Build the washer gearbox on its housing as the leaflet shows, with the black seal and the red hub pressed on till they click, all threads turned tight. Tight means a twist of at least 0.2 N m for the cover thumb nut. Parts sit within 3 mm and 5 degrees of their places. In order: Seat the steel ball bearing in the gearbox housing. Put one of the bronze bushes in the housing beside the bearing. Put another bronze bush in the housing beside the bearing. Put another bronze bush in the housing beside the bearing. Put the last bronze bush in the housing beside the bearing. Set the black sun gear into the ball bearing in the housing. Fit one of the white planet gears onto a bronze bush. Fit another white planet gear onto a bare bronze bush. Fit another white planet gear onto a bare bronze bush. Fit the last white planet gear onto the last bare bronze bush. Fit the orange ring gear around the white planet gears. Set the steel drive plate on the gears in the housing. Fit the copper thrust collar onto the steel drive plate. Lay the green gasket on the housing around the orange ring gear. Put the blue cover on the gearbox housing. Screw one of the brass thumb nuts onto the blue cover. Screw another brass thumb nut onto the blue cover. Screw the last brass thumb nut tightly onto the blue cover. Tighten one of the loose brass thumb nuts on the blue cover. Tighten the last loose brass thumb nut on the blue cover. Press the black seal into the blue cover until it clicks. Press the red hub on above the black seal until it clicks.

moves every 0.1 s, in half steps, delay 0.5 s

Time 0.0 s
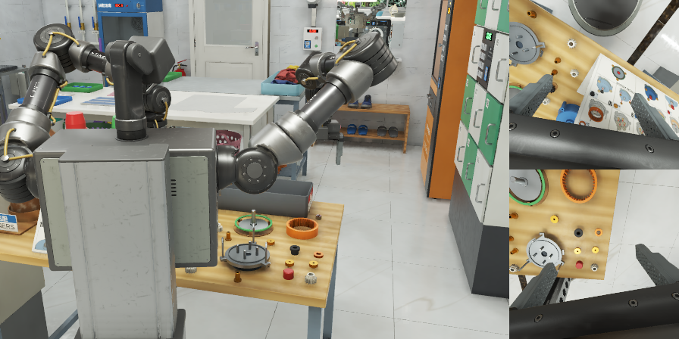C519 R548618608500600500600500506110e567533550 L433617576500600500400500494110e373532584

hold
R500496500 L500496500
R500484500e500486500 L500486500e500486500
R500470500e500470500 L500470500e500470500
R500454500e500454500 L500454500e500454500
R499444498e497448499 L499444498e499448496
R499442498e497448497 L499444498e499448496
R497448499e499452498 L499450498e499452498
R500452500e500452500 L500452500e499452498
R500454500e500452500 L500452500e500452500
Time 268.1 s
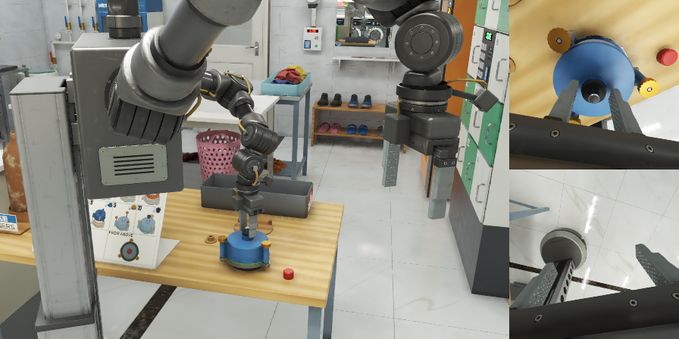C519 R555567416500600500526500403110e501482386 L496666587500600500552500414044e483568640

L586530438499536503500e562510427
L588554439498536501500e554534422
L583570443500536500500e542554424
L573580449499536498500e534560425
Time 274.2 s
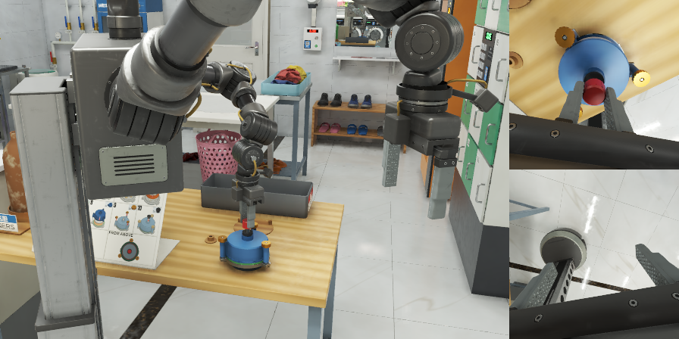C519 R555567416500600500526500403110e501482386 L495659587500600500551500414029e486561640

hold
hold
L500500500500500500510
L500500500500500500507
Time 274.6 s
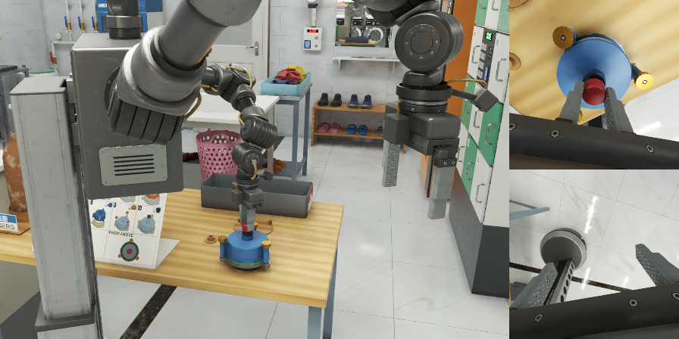C519 R555567416500600500526500403110e501482386 L495661587500600500551500414029e485563640

hold
hold
L500494500
L500482500
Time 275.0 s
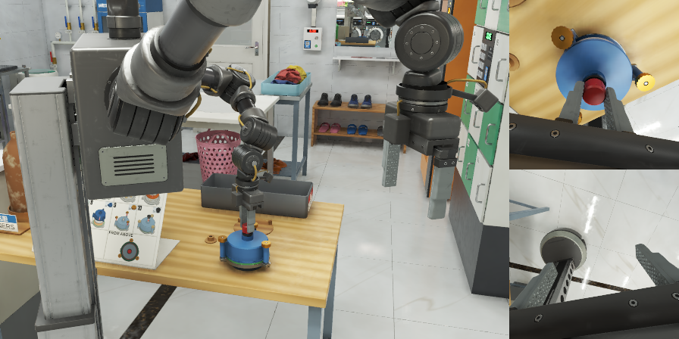C519 R555567416500600500526500403110e501482386 L495662587500600500551500414029e485564640

L500474500
L500474500
L500482500
L500490500
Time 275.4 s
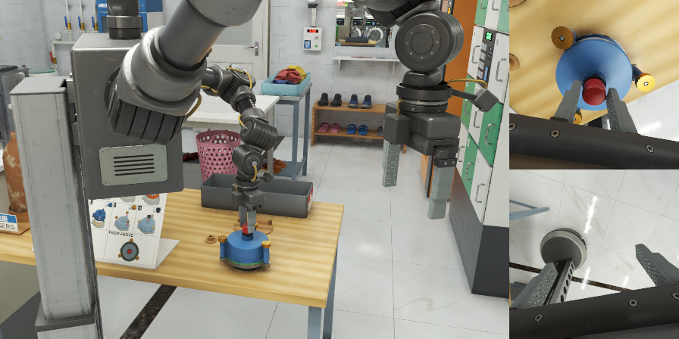C519 R555567416500600500526500403110e501482386 L495662587500600500551500414036e485564640

hold
hold
L500500500500500500476
hold
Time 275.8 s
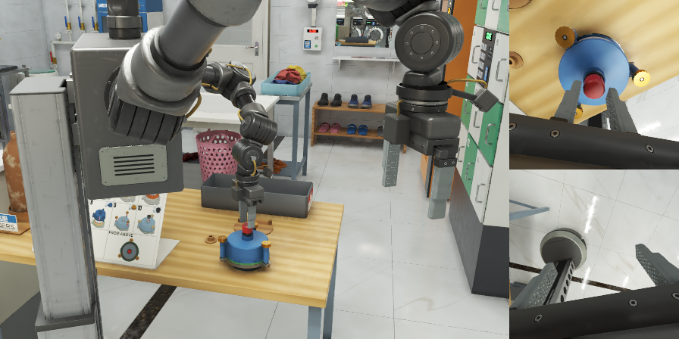C519 R555567416500600500526500403110e501482386 L495658587500600500551500414036e486561640

hold
hold
hold
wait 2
L500504500
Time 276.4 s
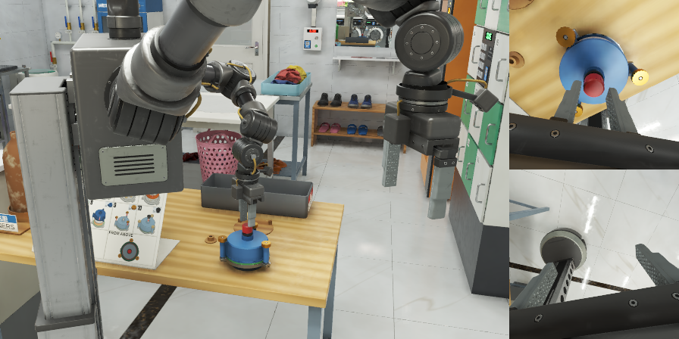C519 R555567416500600500526500403110e501482386 L495657587500600500551500414035e486560641

L500508500
L500514500
L500518500
L500522500
L498528501
L498530501
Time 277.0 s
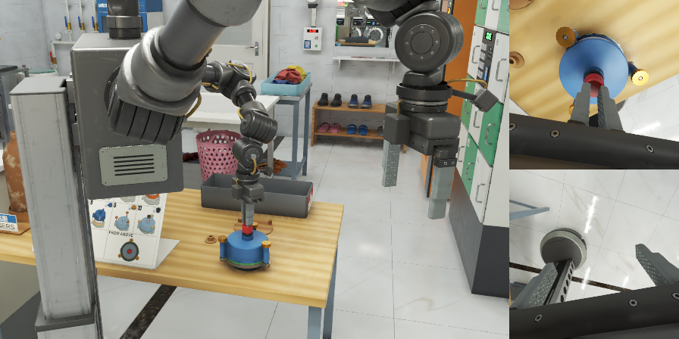C519 R555567416500600500526500403110e501482386 L495657587500600500551500414012e486560640

hold
L498524501
L498516501
L498506501e502498499
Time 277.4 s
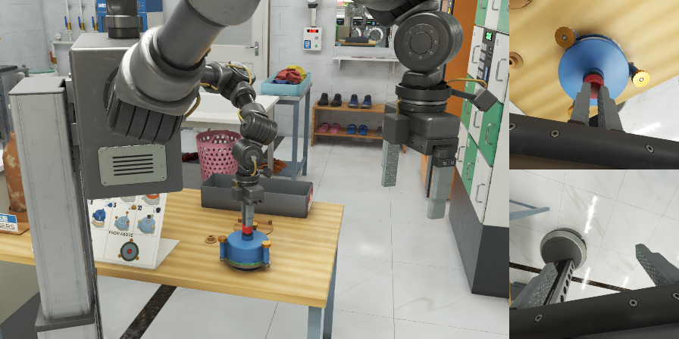C519 R554567416500600500526500403110e502482386 L495658587500600500551500414012e486561640

L498496501
L498494501
hold
hold
hold
